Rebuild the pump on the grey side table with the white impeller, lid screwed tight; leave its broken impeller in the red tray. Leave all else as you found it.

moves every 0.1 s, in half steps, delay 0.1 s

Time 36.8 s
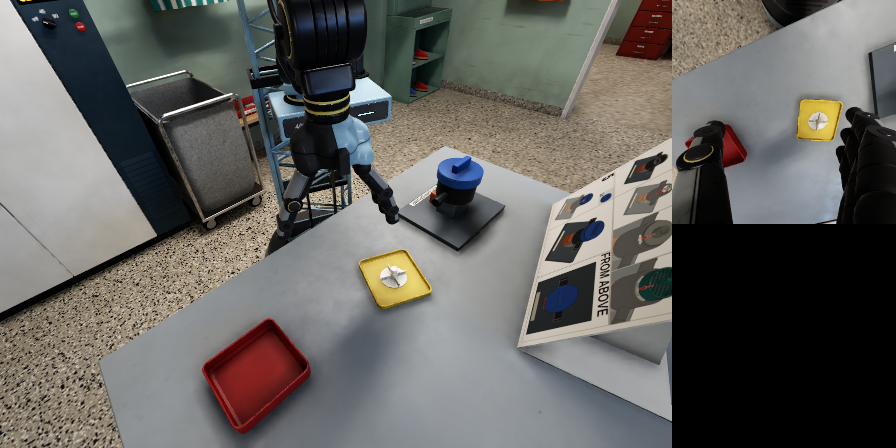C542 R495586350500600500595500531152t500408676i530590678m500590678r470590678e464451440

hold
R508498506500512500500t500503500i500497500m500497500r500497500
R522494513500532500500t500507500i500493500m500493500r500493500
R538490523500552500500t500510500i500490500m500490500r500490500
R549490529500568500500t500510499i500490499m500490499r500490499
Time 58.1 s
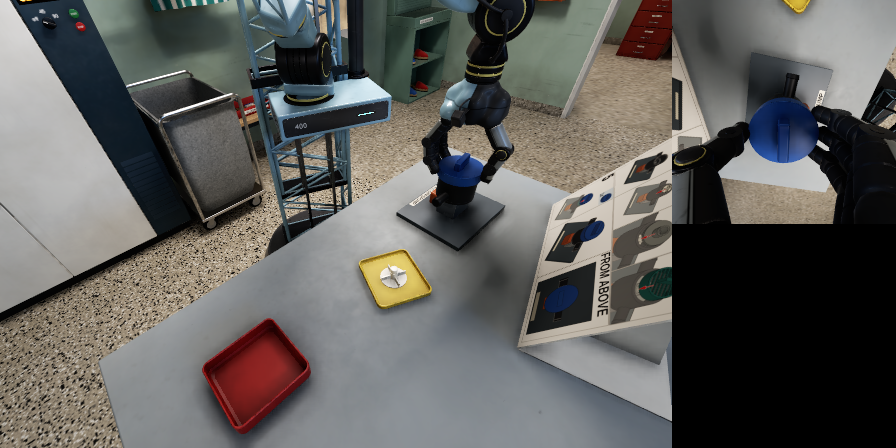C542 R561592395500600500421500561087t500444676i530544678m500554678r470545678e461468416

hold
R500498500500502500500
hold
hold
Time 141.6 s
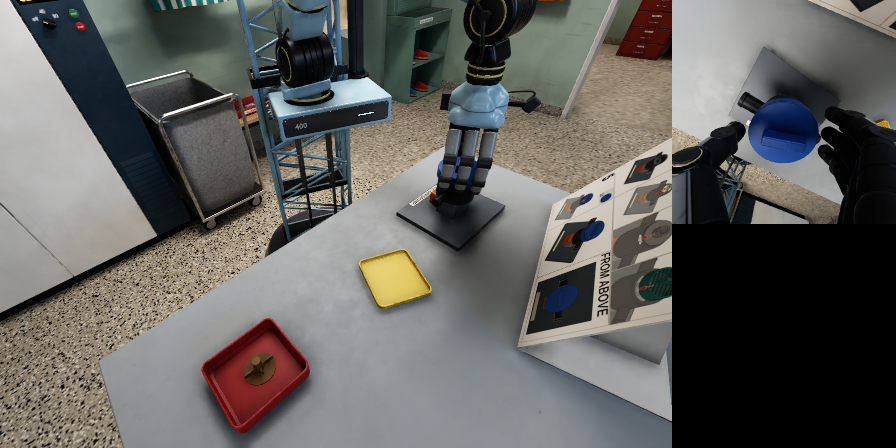C542 R562593395500600499486499401104t500435676i530562678m500562678r470563678e498448454

R501500502501404502500
R501500502500404500500
R498500501502406499500
R501498502500406500500
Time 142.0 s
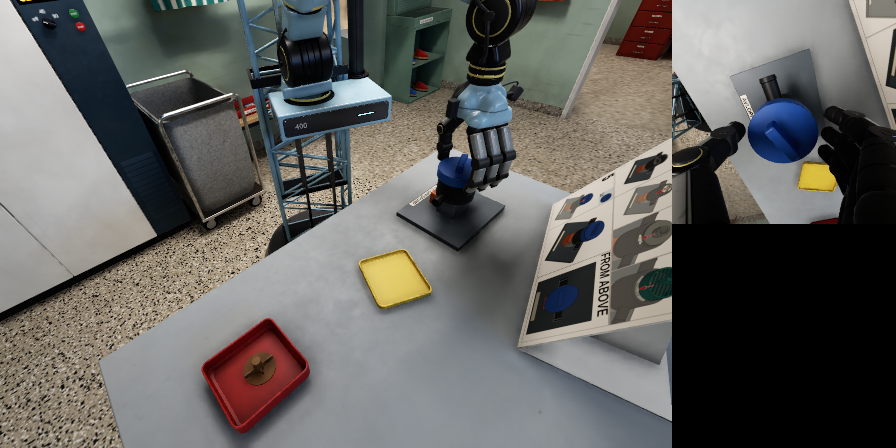C542 R562593395500600500552500415104t500435676i530562678m500562678r470563678e495448451

R501500502500404500500
R501500502500404500500
R498500501500404500500
R498500501500406500500e474508475
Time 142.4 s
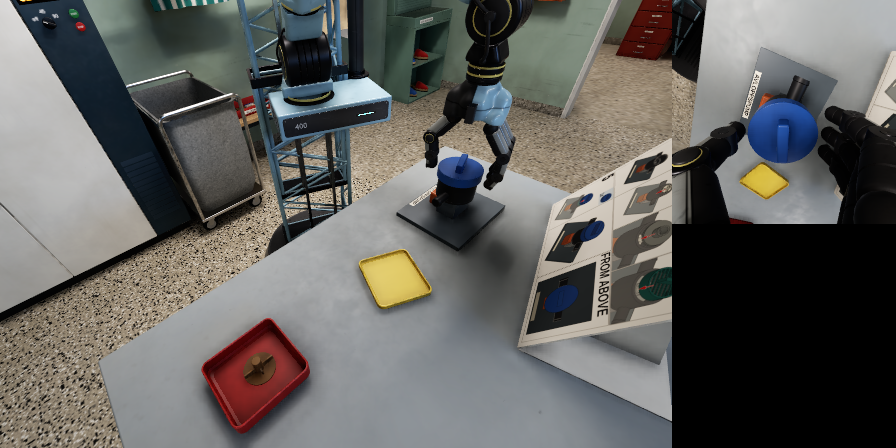C542 R562593395500600500591500459104t500435676i530562678m500562678r470563678e492449449

R498500501501406502500
R497500499501404502500
R500500500500402500500
R498500501500402500500
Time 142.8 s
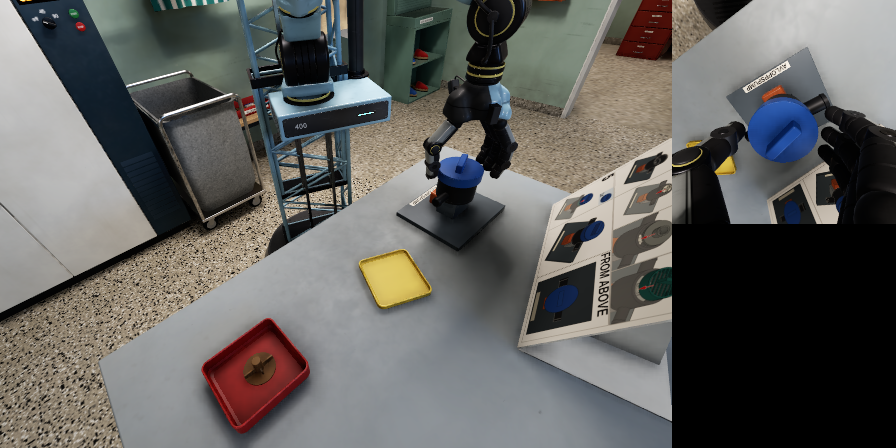C542 R562593395500600500594500534104t500435676i530562678m500562678r470563678e485451443

R498500501500400500500
R498500501500400500500
R498502501500400500500
R497500499500398500500e462522458
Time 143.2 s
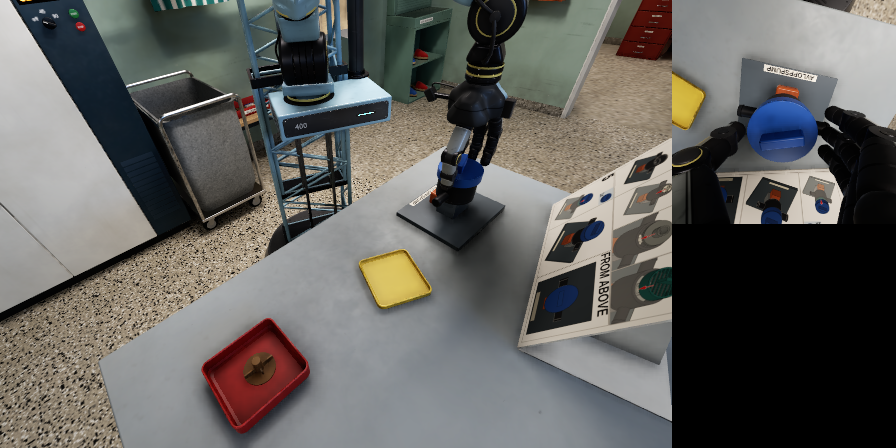C542 R562593395500600499549500587104t500435676i530562678m500562678r470563678e479453437

R499500498501396502500
R499500498501396502500
R500502500500396500500
R500502500502396499500
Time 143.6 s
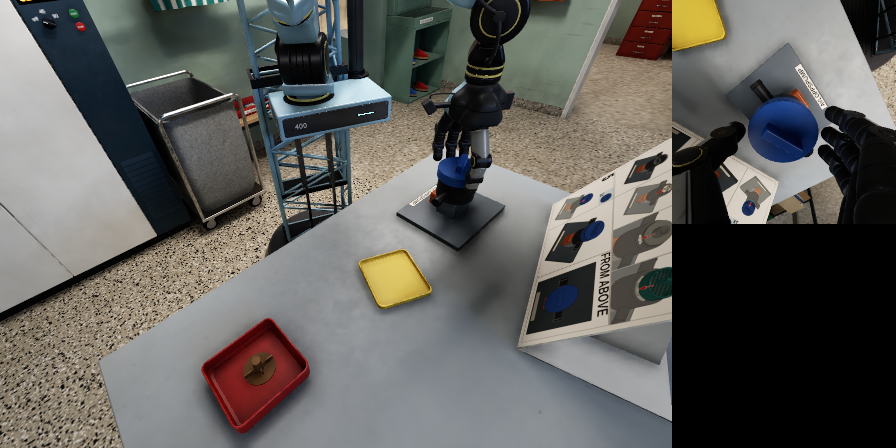C542 R562593395500600500477500597104t500435676i530562678m500562678r470563678e471458428

R499500498502398499500
R499500498500412500500
R500500500500430500500
R501500502500456500500t500504500i500496500m500496500r500497500
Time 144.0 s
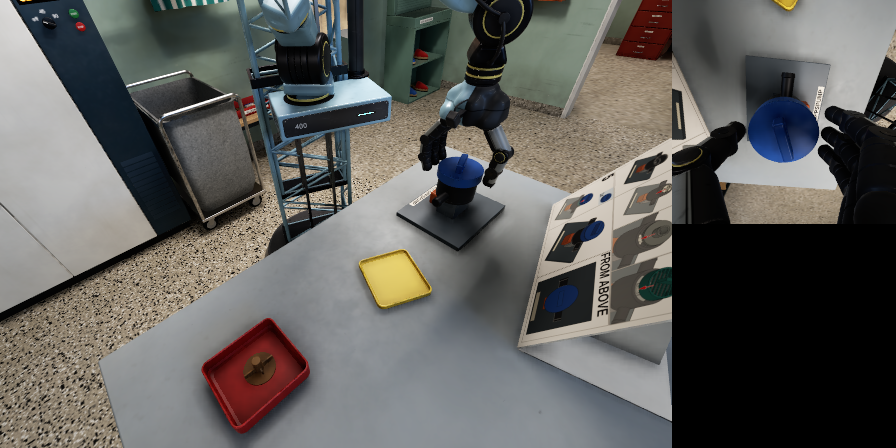C542 R561593395500600500421500561104t500435676i530562678m500562678r470563678e464465419

R500500500500482500500t500508500i500493500m500493500r500493500
Rt500511500i500490500m500490500r500490500
Rt500510500i500489500m500489500r500489500
Rt500496500i500490500m500489500r500489500
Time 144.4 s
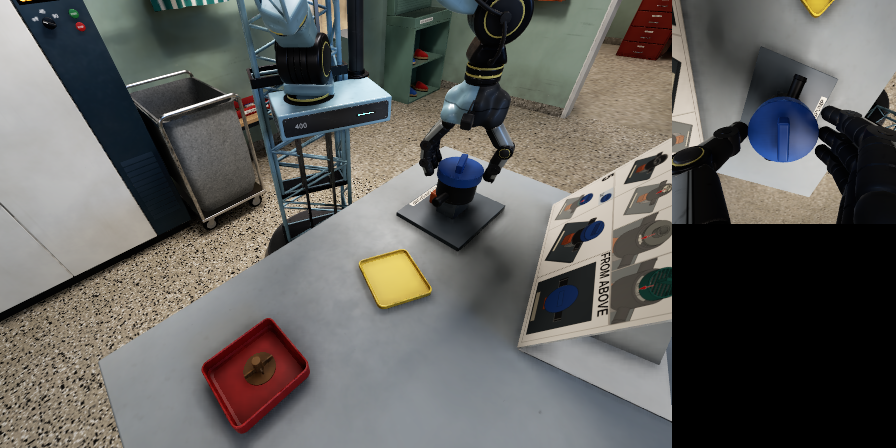C542 R562593395500600500413500550091t500441676i530554678m500555678r470555678e464466418

Rt500503501i500499500m500497500r500499500
Rt500516500i500497500m500492500r500497500
Rt500529497i500492499m500487499r500492499
Ri500491499m500485499
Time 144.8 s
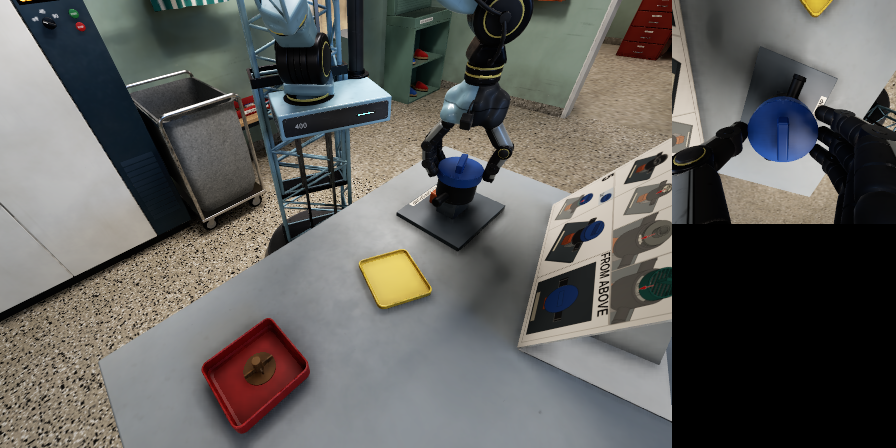C542 R562593395500600500414500550089t500443676i530548678m500555678r470549678e464466418

Rt500531495i500486498m500477498r500487498
Ri500485498m500476497
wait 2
R499500503500514500500i500487498
R499500503500538500500
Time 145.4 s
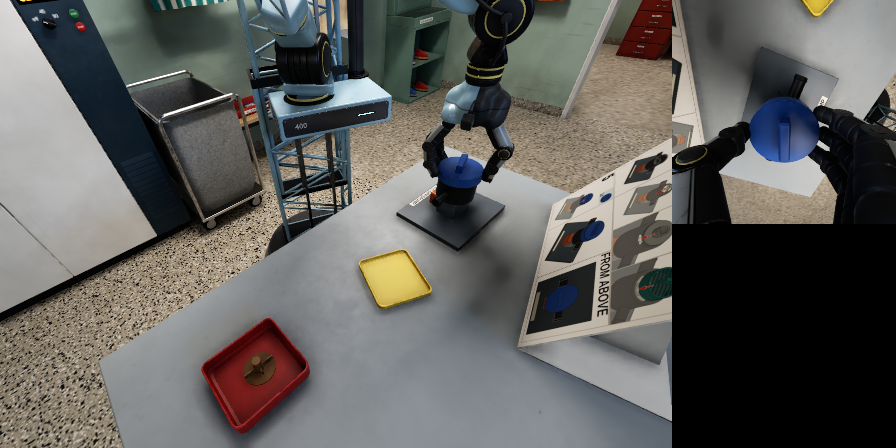C542 R562593395500600500414500551087t500445676i530546678m500555678r470545678e464466418

R497500503500566500500
R497500503500590500500
R499500504500604500500
R499500504500608500500
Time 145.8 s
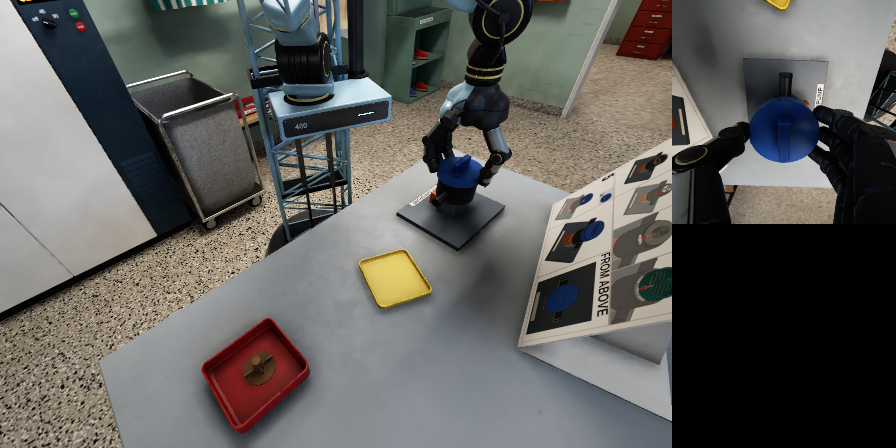C542 R562593395500600500449500586087t500444676i530546678m500554678r470545678e470459426

R499500504500608500500
R499500504500606500500
R501500504500604500500
R501498504500602500500
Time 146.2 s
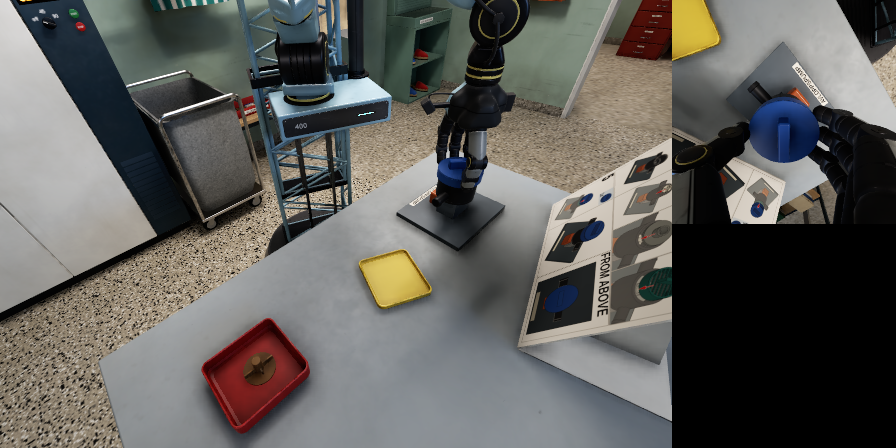C542 R562593395500600500522500598087t500444676i530546678m500554678r470545678e479454435

R501498504500602500500
R501500504500602500500
R503498503500600500500
R503498503500600500500e523492524
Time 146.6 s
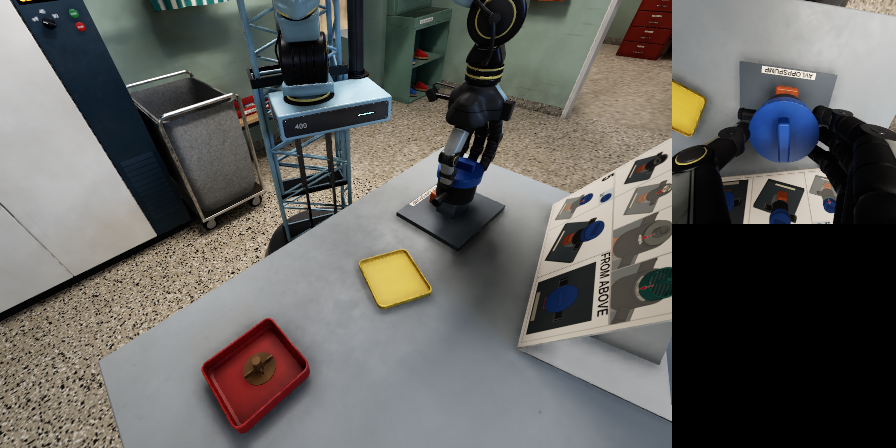C542 R562593395500600500580500559087t500444676i530546678m500554678r470545678e485451442

R503498503500598500500
R503498503499598498500
R505498502499598498500
R504498501500600500500
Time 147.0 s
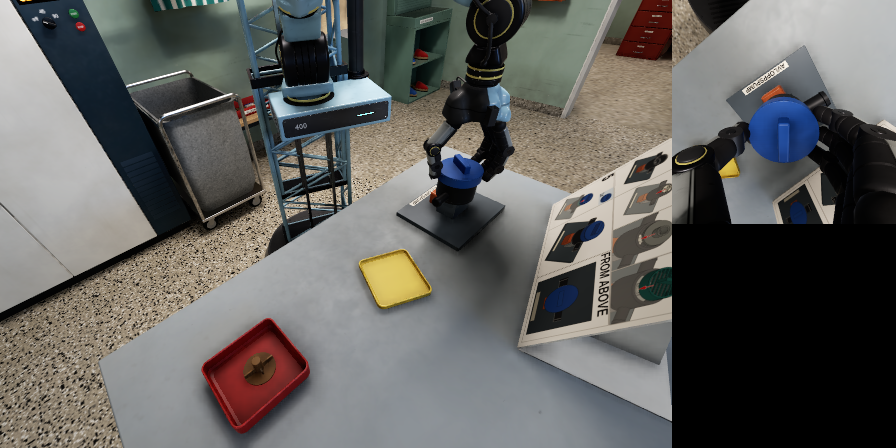C542 R562593395500600500600500503087t500444676i530546678m500554678r470545678e488450445

R504498501500598500500
R504498501499598498500
R504498501499598498500
R504498499500600500500
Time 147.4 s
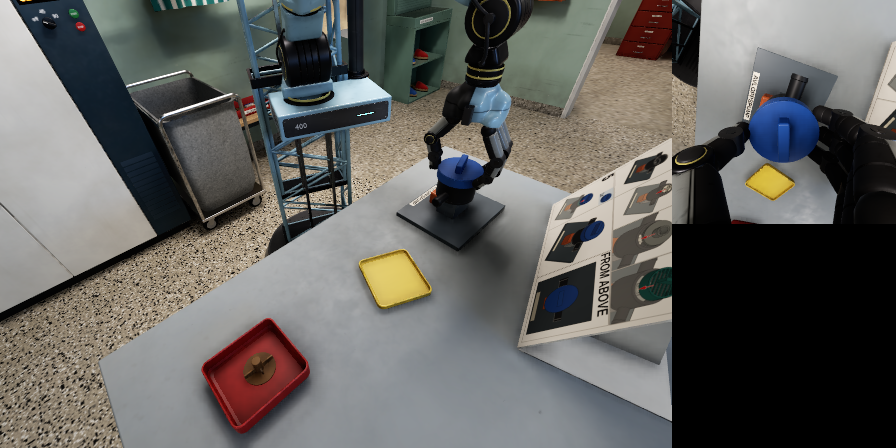C542 R562594395500600500579500439087t500444676i530546678m500554678r470545678e493449449

R504498499500600500500
R504498499499598498500
R502498499497598499500
R502498499498598501500
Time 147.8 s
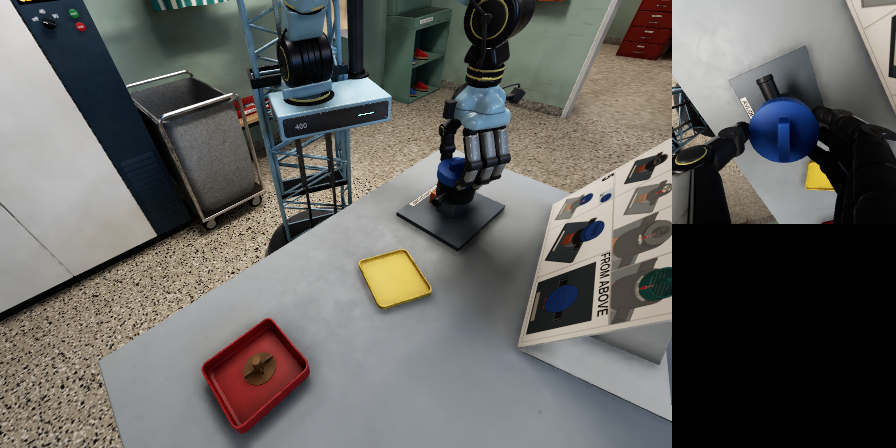C542 R562594395500600500513500401087t500444676i530546678m500554678r470545678e498448454

R501498497500598500500
R501498497499596498500
R501498497499594498500
R499498498500594500500
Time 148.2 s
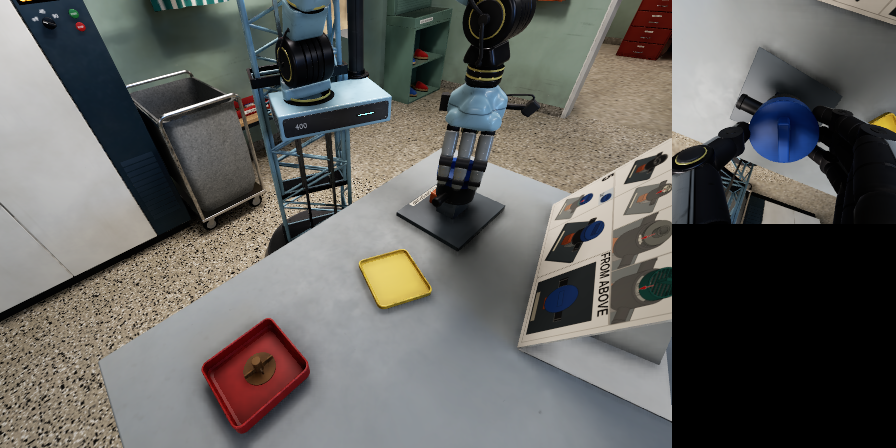C542 R562594395500600500448500415087t500444676i530546678m500554678r470545678e502448457

R499498498500596500500
R499498498498596501500
R499498498500594500500
R500498500500592500500e510498509
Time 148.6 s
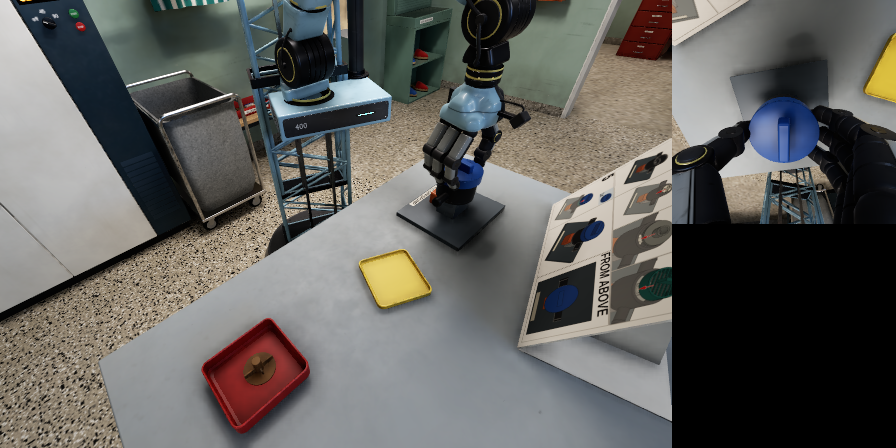C542 R562594395500600500406500466087t500444676i530546678m500554678r470545678e505447460

R498498501500588500500
R498498501500576500500
R498498501500564500500
R498498501500550500500
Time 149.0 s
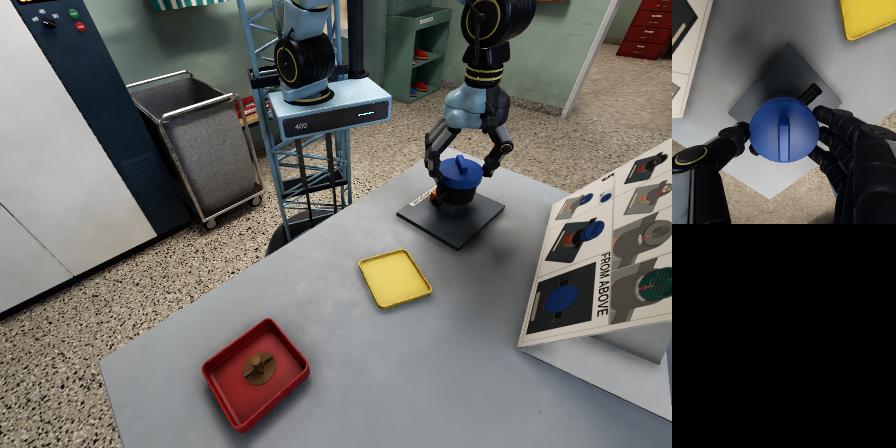C542 R562594395500600500402500518087t500444676i530546678m500554678r470545678e507447462

R498498501500542500500
R498498501500532500500
R498498501500526500500
R498498501500518500500
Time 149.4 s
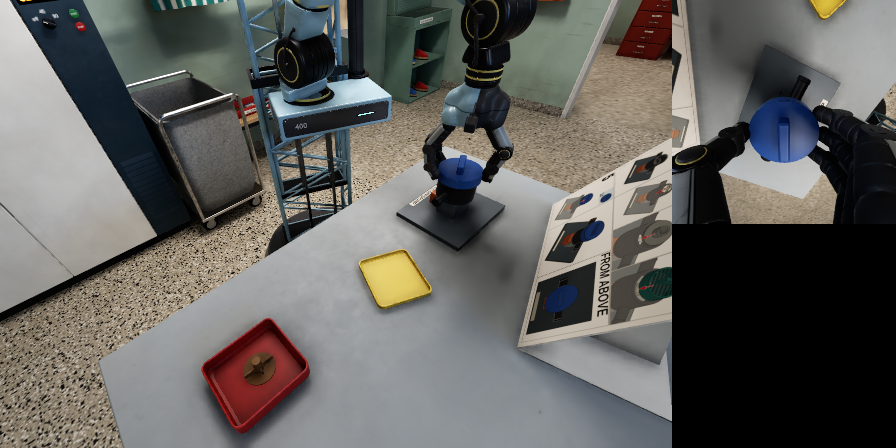C542 R562594395500600500411500546086t500444676i530545678m500554678r470545678e509447463

R501498502500512500500
R501496502500510500500t500531495i500490499m500478498r500489499
R501496502499510498500
R499498503499510498500
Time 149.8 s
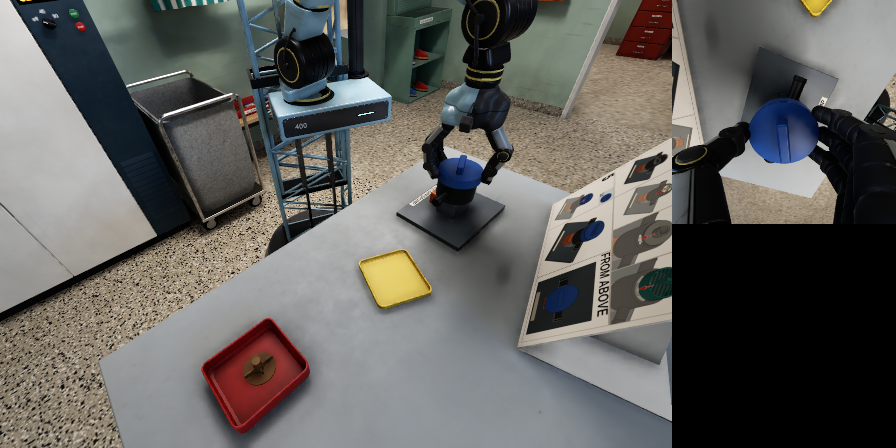C542 R561594395499600500415499552085t500445676i530544678m500554678r470546678e509448463

R499498503499510498500
R500500500500498500500
hold
hold
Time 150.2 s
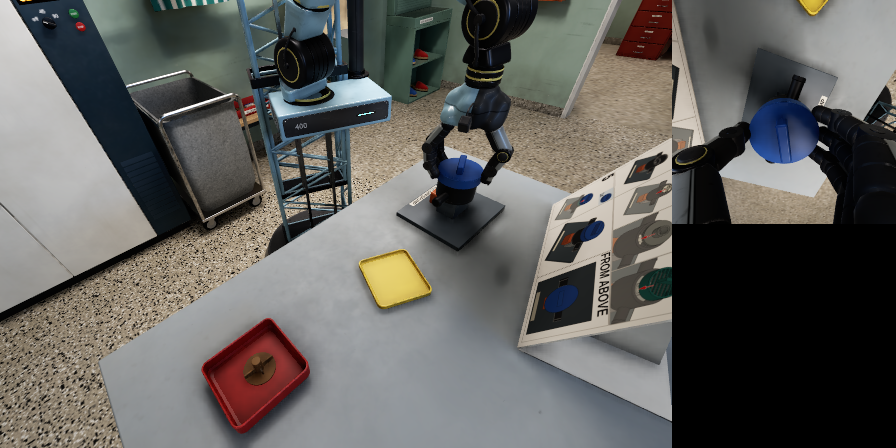C542 R562594395499600501414499551085t500445676i530545678m500554678r470545678e509448463

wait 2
Rt500517498i500494499m500488499r500494499
Rt500502500i500499500m500499500r500499500
Rt500499500i500501500m500501500r500501500
hold
